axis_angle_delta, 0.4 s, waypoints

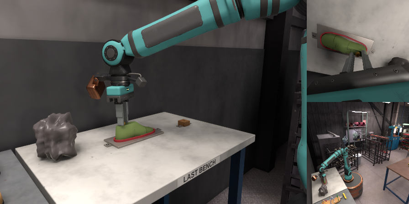R 470 415 73, -4 -2 -100, -76 65 2, 23. Camera -236 592 287, 91 -37 -20, -38 -93 -1

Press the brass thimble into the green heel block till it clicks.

position: -0.1 -0.2 1.4; rotation: 0.40 -0.91 0.01 2.2; gripper: 0.0
